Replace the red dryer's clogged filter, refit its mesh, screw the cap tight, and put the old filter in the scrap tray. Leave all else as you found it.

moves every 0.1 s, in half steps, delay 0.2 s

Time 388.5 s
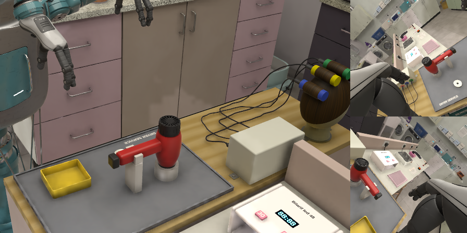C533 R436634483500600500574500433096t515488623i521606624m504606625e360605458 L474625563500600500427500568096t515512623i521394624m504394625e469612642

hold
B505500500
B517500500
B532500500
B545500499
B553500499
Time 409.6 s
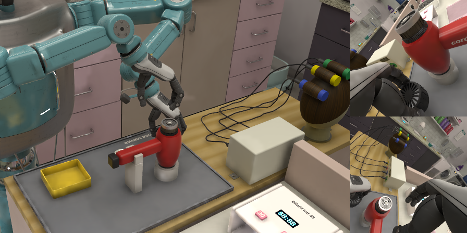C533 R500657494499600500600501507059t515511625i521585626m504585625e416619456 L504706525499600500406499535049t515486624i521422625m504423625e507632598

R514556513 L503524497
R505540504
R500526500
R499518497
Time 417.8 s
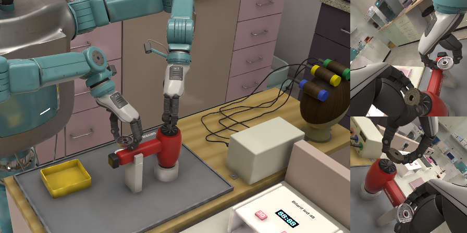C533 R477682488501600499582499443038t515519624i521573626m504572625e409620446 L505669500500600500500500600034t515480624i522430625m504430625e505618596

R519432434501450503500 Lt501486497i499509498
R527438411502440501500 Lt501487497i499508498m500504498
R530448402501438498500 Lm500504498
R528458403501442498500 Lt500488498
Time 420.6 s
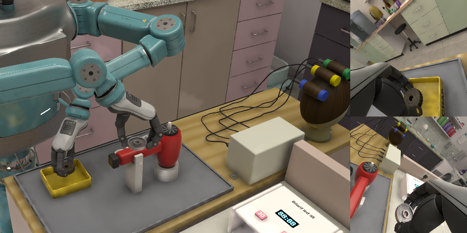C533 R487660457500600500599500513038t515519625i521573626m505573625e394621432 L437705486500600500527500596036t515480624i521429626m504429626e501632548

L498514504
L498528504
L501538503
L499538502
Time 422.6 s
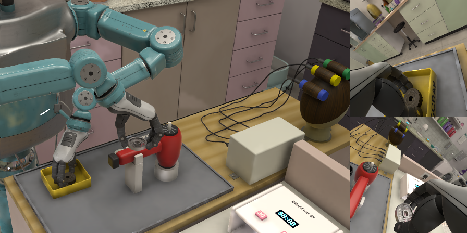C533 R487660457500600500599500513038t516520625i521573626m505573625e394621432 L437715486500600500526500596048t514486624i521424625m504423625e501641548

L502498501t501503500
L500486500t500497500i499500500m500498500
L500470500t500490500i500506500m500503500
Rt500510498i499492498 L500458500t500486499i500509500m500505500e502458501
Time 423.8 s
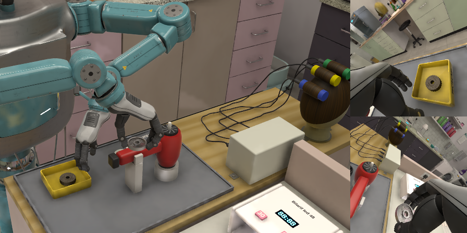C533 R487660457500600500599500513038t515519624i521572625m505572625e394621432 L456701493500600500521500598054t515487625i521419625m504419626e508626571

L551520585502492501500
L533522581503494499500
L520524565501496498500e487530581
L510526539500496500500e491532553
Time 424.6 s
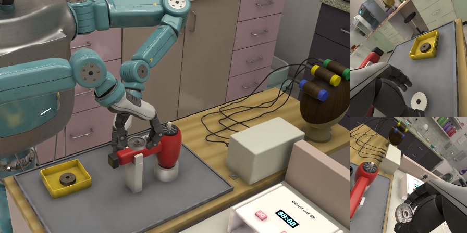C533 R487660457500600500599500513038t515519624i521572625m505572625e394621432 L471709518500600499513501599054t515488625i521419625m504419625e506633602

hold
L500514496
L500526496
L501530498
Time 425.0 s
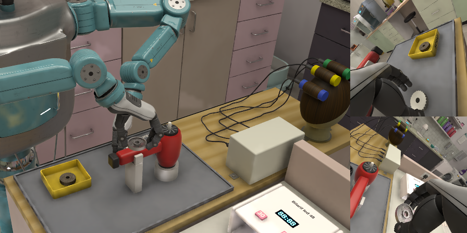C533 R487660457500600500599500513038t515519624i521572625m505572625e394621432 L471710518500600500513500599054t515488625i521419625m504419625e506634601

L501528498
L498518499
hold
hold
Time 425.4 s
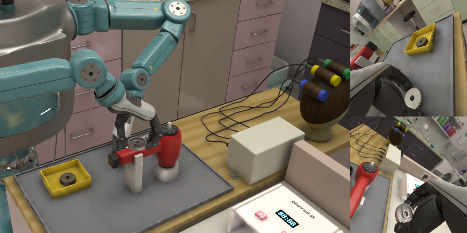C533 R487660457500600500599500513038t515519624i521572625m505572625e394621432 L471716517500600500513500599055t515488625i521419625m504419625e507637600

Lt500497500i500503500m500502500
Lt500491500i500508500m500508500
Lt500488500i500512500m500512500
Lt500488500i500512500m500512500
Lt500488500i500511500m500511500
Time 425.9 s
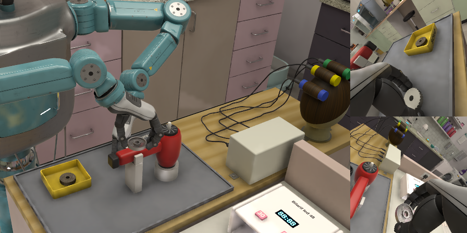C533 R487660457500600500599500513038t515519624i521572625m505572625e394621432 L471716518500600500513500599045t515485625i521425625m504425625e507637600

Lt500495500i500501500m500505500
Lt501495499i500502500m500499500
Lt501489498i500504499m500500499
Lt501484497i500508498m500502499
Lm500504499
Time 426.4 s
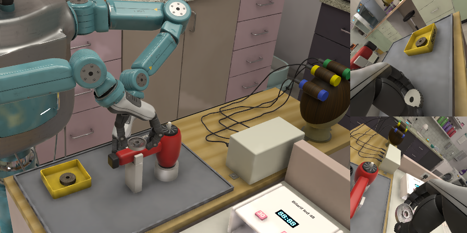C533 R487660457500600500599500513038t515519624i521572625m505572625e394621432 L471716518500600500513500599036t515482625i521431626m504430625e507637600

L502500501t501484497i499511497m500507498
L503484499
L503462497t501487498i499509498m501506499
L509432495t501489498i500507499m501504499e495468517
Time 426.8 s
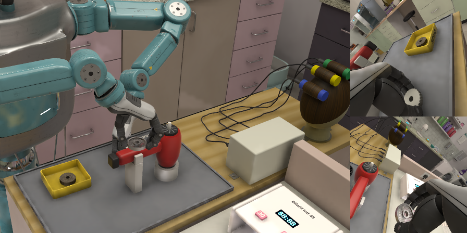C533 R487660456500600500599500513038t515519624i521572625m505572625e394621432 L471714517500600500513500599034t515481625i521432625m504431625e507637600

L519410491e491458520
L530396485t500488498
L539392480500498500500
L548392475502490501500
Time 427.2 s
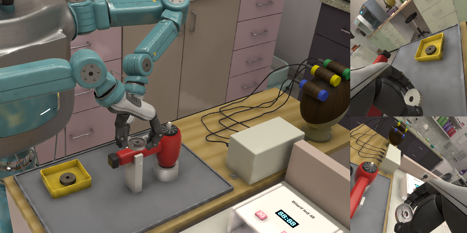C533 R487660457500600500599500513038t515519624i521572625m505572625e394621432 L475697515500600500513500599035t515481625i522432626m504431626e505628604

L553394472502478501500
L556398470500466500500e492452488
L562402467500458500500
L570410462500456500500
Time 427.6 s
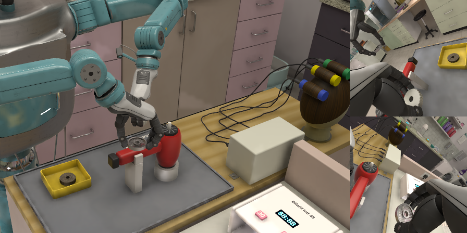C533 R487660456500600500599500513038t515519624i521572625m505572625e394621432 L487674510500600500498500600035t515481625i522432626m504431626e503618604

L574428459500456500500
L567482465500458500500t501487498i499509498m500505498
L553532472501462498500t502486497m500506498
L530552485499474497500t502484497i499510497e506502476
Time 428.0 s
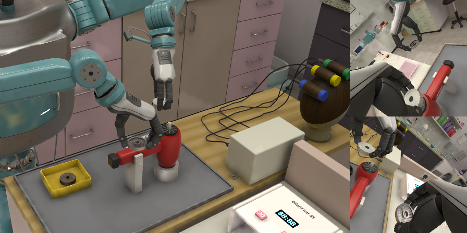C533 R487660456500600500599500513038t515519624i521572625m505572625e394621432 L501660502499600500466500594035t515481625i522432626m504431626e503611597

L511544494499486497500
L500524500498494499500t501486498i499509498
L499510502500498500500t501488498i499507498m500505498
hold
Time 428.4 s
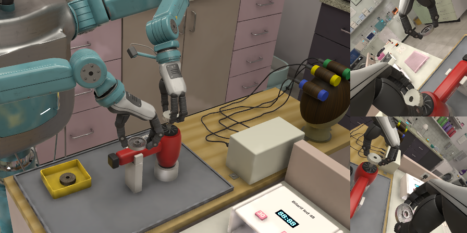C533 R486660457500600500599500513038t515519624i521572625m505572625e394621432 L505669500500600500454500589034t515481625i521432626m504431625e504612594

hold
L497506497t501486498i500509498
L495514496t501480496i500513497m501507498
L497520497t501479496
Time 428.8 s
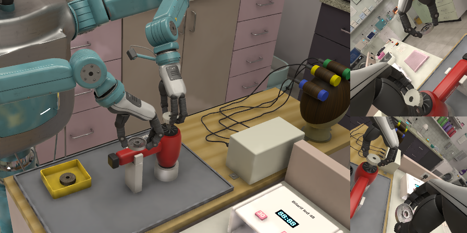C533 R487660457500600500599500513038t515519624i521572625m505572625e394621432 L505669500500600500454500589035t515481625i521432625m504431625e504612593

L498518499t501479495
L500512500
Lt502478495i499513496m500508498
Lt503475494i498515495m500509497
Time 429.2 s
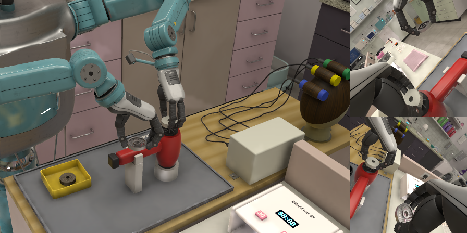C533 R487660457500600500599500513038t515519624i521572625m505572625e394621432 L505672499500600500454500589034t514481625i522432626m504431625e505613593

Lt503473493i498517495m500510497
L499504502t503471492i499517494
L499510502
L500518500
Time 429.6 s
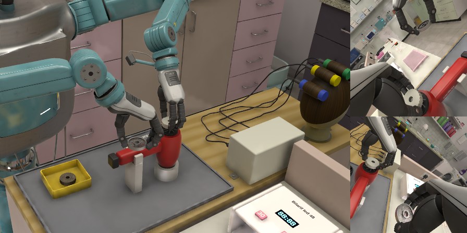C533 R487660457500600500599500513038t515519624i521572625m505572625e394621432 L505673499500600500454500589033t514480625i521433625m504432625e505613593

L500524500
L500524500
Rt500511498i500494499m500497499 L499516502
hold
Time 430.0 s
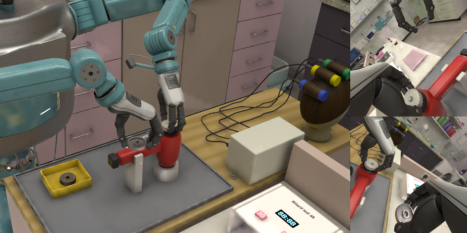C533 R487660457500600500599500513038t515519624i521572625m505572625e394621432 L505676499500600500454500589033t514480625i522433625m504432625e505615592

hold
hold
Lt502485497i499508498m500505498
Lt500499500i500500501m500501500
Lt500501500i500499500m500499500
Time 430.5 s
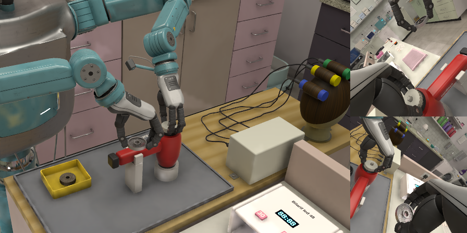C533 R487660457500600500599500513038t515519624i521573625m504573625e394621432 L505676499500600500454501589035t514482625i522432626m504431625e505615592

Lt500501500i500499500m500498500
Lt500501500i500498499m500497500
Lt500502500i500497500m500496501
Lt501507500i500489500m500489501
Lt501511499i499485500m500481501
Lt501512500i499483500m501477501
Lt500507500m501486500
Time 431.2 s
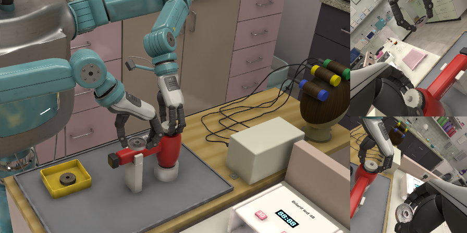C533 R487660457500600500599500513038t515519624i521573625m504573625e394621432 L505677499500600500454500589046t515487625i522425625m504426625e505615592

Lm500496500
Lm500502500
L500494500
L500484500
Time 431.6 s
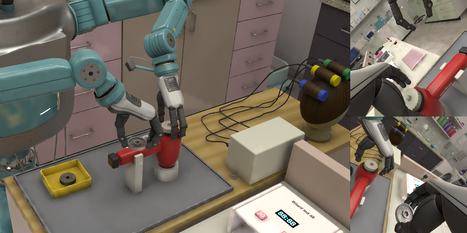C533 R487660457500600500599500513038t515519624i521573625m504573625e394621432 L505677499500600500454500589071t515496625i521411625m504409625e505615592

L500470500
L500460500
R503500508 L511462509500494500500
R510498522 L530472526500484500500e492492523
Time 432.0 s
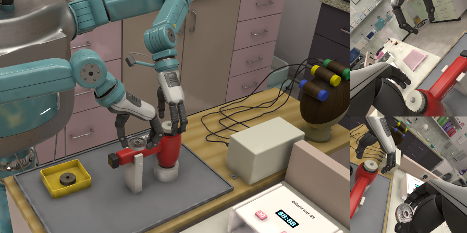C533 R487660457500600500599500513038t515519624i521573625m504573625e394621432 L505671499500600500454500589070t515496625i521411625m504410625e505613593

R520498545 L541498548500474500500e493504543
R529498569 L537536566500468500500e494522554
R539500588 L520564571500466500500
R543502599 L500580567500466500500
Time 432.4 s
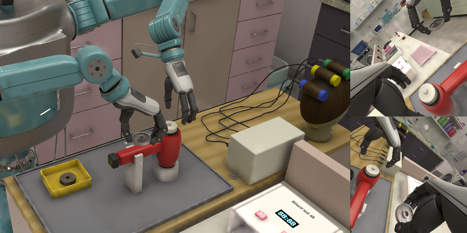C533 R490660466500600500599500513038t515519624i521573625m504573625e399620436 L512671508500600500439500580070t515496625i521411625m504410625e503615601

R543506603t502511498i499493499 L480586557500466500500
R544512606 L468590550500466500500
R541522598 L465586537500468500500
R537532583 L469580526500470500500
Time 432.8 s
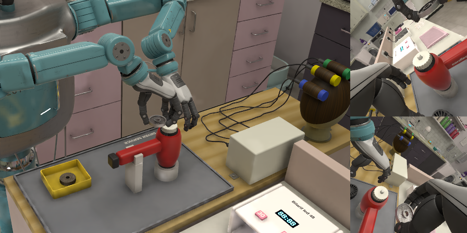C533 R500661487500600500599500513038t516520624i521573625m504573625e412619450 L509689521500600500421500562070t515496625i521411625m504410625e503624607

R526538557 L479566515500476500500
R512538529 L489548506502486501500
R503528508 L496528500502494501500
R500514500 L501512498500498500500
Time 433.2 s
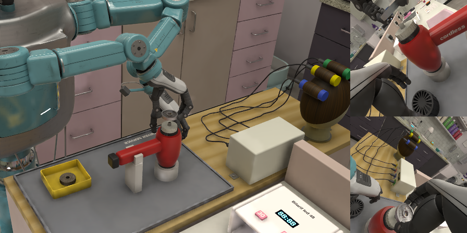C533 R505669500500600500599500513038t516520624i521573626m504573625e419622460 L504704525500600500412500547070t515496625i521411625m504410625e506630602

hold
L500500500
hold
R500502500 L498506499
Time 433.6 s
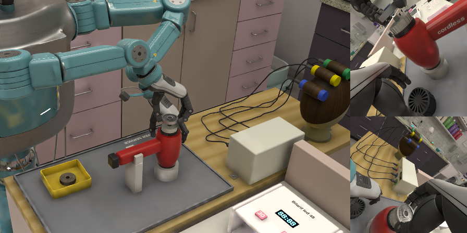C533 R505671500500600500599500513038t516520624i521573626m504573625e419623460 L504705525500600500411500546070t515496625i521411625m504410625e506630601

R500508500 L498514499
R498512499 L500524500
R498512499t500510498 L501532498e502530496
R500512500 L500532500e500536500
R500512500 L499528502e501522498
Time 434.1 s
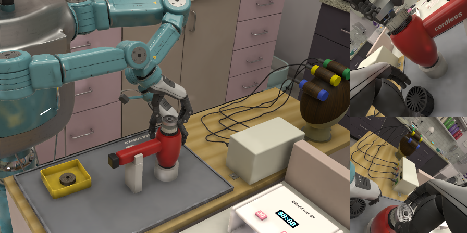C533 R505672500500600500599500513038t516520624i521573626m504573625e419624459 L504709525500600500411500546070t515496625i521411625m504410625e507634600

R500510500 L500518500
hold
hold
hold
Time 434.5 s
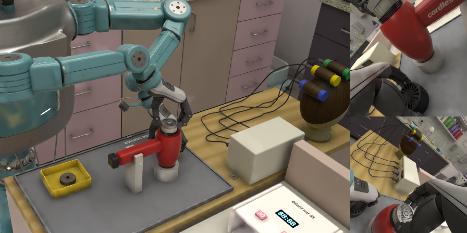C533 R505674500500600500599500513038t516520624i521573626m504573625e419625459 L504714525500600500411500546070t515496625i521411625m504410625e507637599

Rt500505499i500496499m500498499 Lt500495500i500505500m500506500
Rt501500500i500499500m500499500 Lt500490500i500511500m500511500
Rt500499500i500501500m500501500 Lt500489500i500512500m500512500
Rt500498500i500502500m500502500 Lt500490500i500512500m500512500
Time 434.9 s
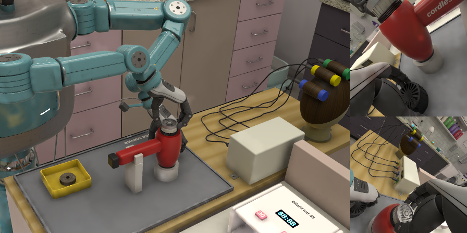C533 R505674500500600500599500513039t515519624i521573625m504573625e419625459 L504714525500600500411500546061t515492625i521415625m504415625e507637599

Rt500498500i500503500m500503500 Lt500501500i500501500m500505500
Rt500497500i500503500m500503500 Lt501486498i500508499m500502499
Rt500492500i500509500m500508500 Lt502470494i499516497m500506498
Rt500493500m500508500 Lt503459489i499524494m500510497
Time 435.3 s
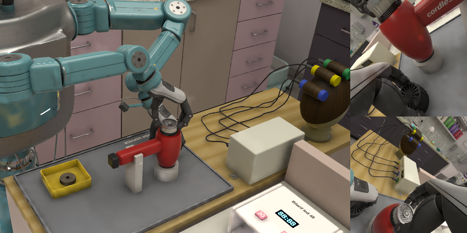C533 R505675500500600500599500513044t516517624i521576626m504576625e419625459 L504714525500600500411500546052t515489625i521422626m504423626e507637600

Ri500506500 Lt503462490m500511497
Lt504460488i499528493m500515496
hold
hold
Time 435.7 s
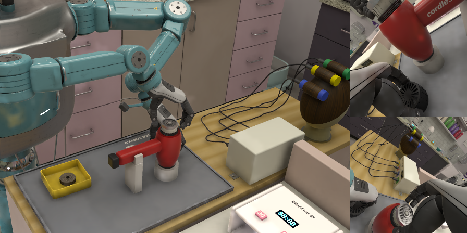C533 R505675500500600500599500513058t515510624i521584626m504584625e419625459 L504714525500600500411500546049t515486624i521421625m504422625e507637600

R500490500
R500474500
R483462493
R455460483
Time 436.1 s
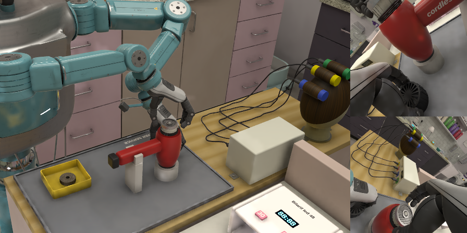C533 R505672500500600500599500513059t515510624i521584626m504584625e419624459 L504714525500600500411500546049t515486624i521421625m503422625e507637600

R425472473
R400490464
R386506461 L500492500500498500500
R385512460 L500476500500494500500
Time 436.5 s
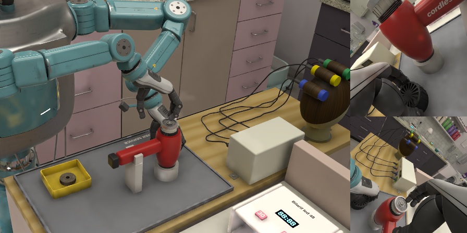C533 R491666495501600500599499513059t515510624i521584626m504584625e409618446 L504714525500600500411500546049t515486624i521421625m503422625e507637600

R385518460 L501452498500480500500
R385522460e408496435 L500428496500456500500
R388524461 L499410493500434500500
R398524463 L501398487501422498500e507450421
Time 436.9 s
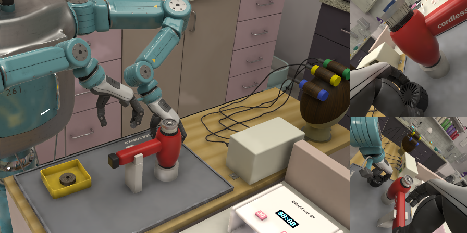C533 R466670486501600500599499513059t515510624i521584626m504584625e390617430 L504704525500600500405500531049t515486624i521421625m503422625e507633597

R417520471 L503392482503418499500e501438409
R441516480 L502390475502416501500e489412408
R466510488 L501392466500414500500
R486502496 L503392458501414498500e455386407
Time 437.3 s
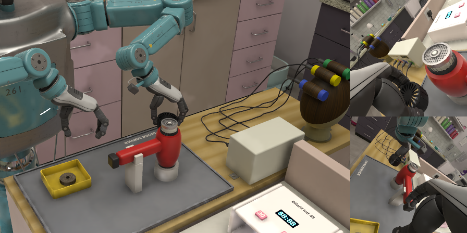C533 R448674480501600500599499513059t515510624i521584626m504584625e375619422 L504682521499600500404499473049t515486624i521421625m503422625e507620580

R496502498 L503404447502416501500e435378403
L505410431501416498500e419396394
L504450428500420500500e425444390
L506502435498428499500e446494401
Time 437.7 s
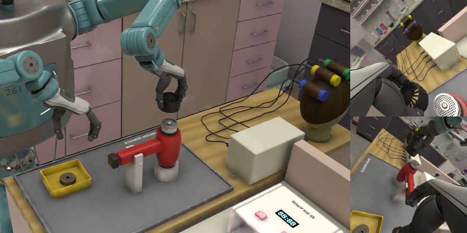C533 R446674479500600500599500513059t515510624i521584626m504584625e373619422 L505661510500600501439500421049t515486624i521421625m503422625e495598559

L504536454498446499500e476528429
R502500501 L502540479498466499500e497532460
L502528496498484499500e504518486
hold
